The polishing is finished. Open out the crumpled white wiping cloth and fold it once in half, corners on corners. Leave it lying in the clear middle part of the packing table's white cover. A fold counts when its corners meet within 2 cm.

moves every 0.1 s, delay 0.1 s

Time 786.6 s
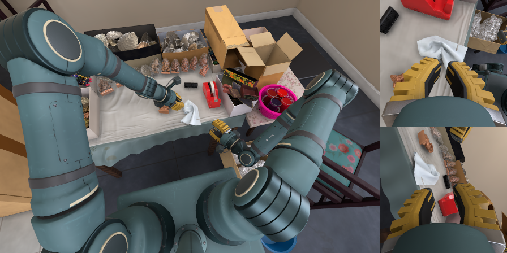C563 R531675335435509576512403522031e602598323 L493662360554581522534503406010e442551307

R484526509507498494500 L539527509495507510500
R485526512507498495500 L537527508496507510495
R487525514506498495500 L531522507497506508500
R489521513506499495500 L523515505498504506500
R493514509504499496500 L513509503499502503500
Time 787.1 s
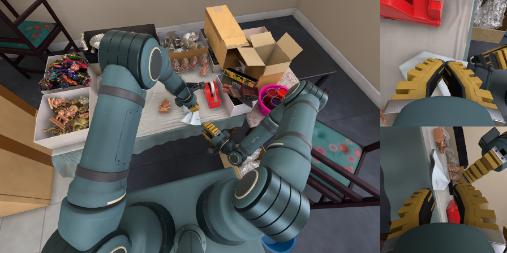C563 R523689341433506574501400509031e594613327 L511675364541590510522500402000e476561312

R496506504 L505504501499501501500
R499501501500500499500
hold
hold
L499506501
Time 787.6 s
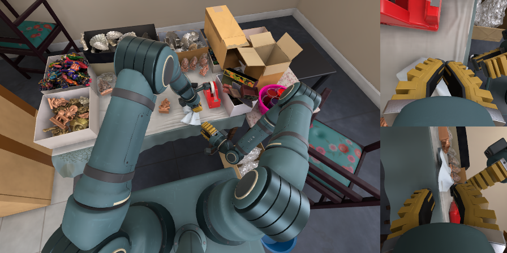C563 R521691343433506574498400507031e592616328 L514677364540591508520500402000e481564312

L500515501
L500522501
L501522501
L500520501
L500516501
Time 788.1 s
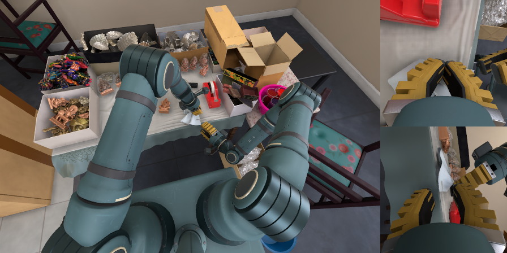C563 R521691343433506574498400507031e592616328 L514685365540591508521499402000e481570314

L500514500
L500513500
L500510500
hold
hold
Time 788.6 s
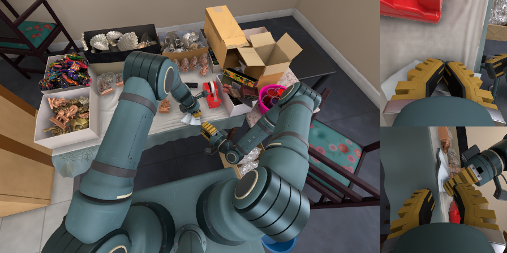C562 R521691343433506574498400507031e592616329 L514690366540591508521500402000e480576317

R500501501500500500490
R497501505 L500504500496500500500
R494502509 L500503500492500499500
R492502511 L500502500489500498500
R493502510 L500503499489500497500
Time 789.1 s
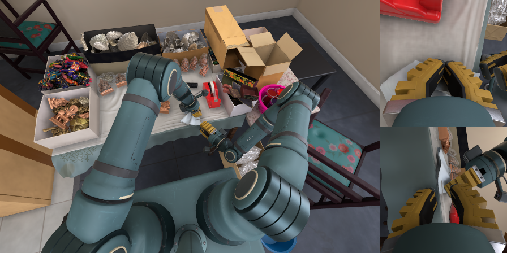C563 R520692344433506574498400506023e591616329 L514690365540591504521495402000e482577316

R495501507 L503503494493500498500
L506504488
L509504484
L509504484
L507504489
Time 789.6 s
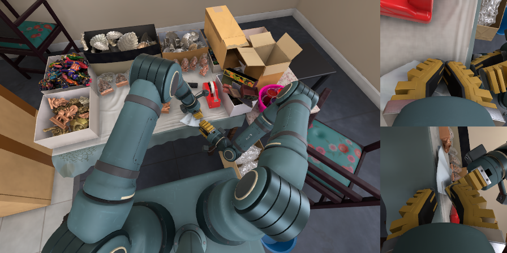C562 R519692346434507575498400508022e590616330 L516690362542591496521486403000e483578316

hold
L502504497
hold
hold
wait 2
R497503501 L502503497493500498500
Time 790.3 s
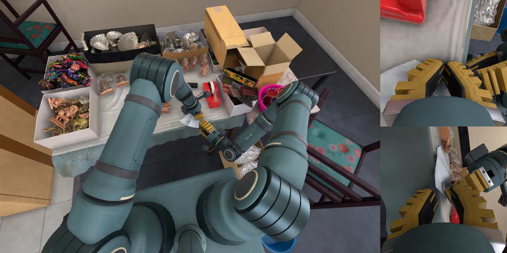C562 R519692346434507575498400508023e590616330 L516690361542591496521486403000e484577316

R497505498 L502503498489500497500
R490505497 L501503498487501497500
R485503497 L501504497487501497500
R487500498 L504504495487500497500
L507505493487500497500
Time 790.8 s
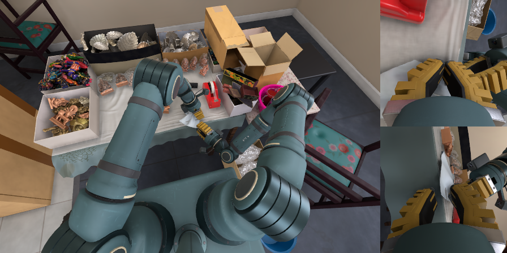C563 R516693344434507574498400507023e588619330 L517689361545587481520470407000e484581317

L510505491487500497500
L511505490488500497500
L509505492491500497500
L506506494495501498500
hold
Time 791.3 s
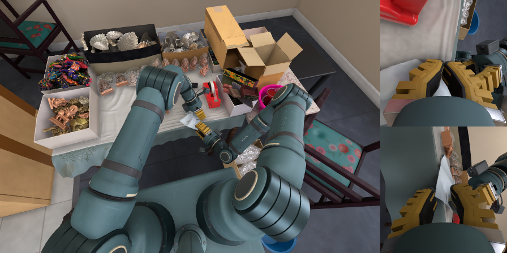C563 R515693344434507574498400507023e588619330 L519689359548582468519455413000e484588318

hold
hold
hold
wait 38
R498500500 L503500498505500500500e505492498
R497500499 L501495501511500501500e507479494
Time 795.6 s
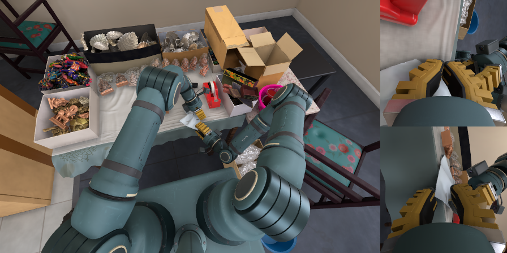C563 R515693344434506574498400507023e588619330 L519689359548582468519455413000e484588318

R496500498 L499494506514500502500e505478494
R496500499 L496494510516500503500e501479495
R497500499 L496497511517500504500
L497500511517500504500
L497503510514500503500
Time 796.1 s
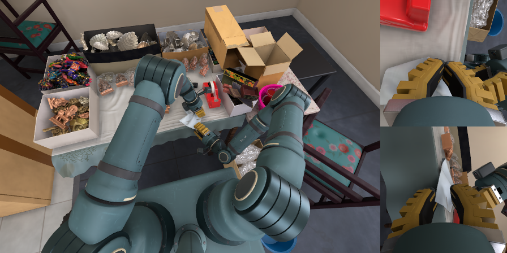C563 R513693343433506574498400507023e587620330 L518686363543590492520482404000e486578315

L497507508512500502500
L498510505509500502500
L500511502506500502500
L501507500503500501500
L502503498
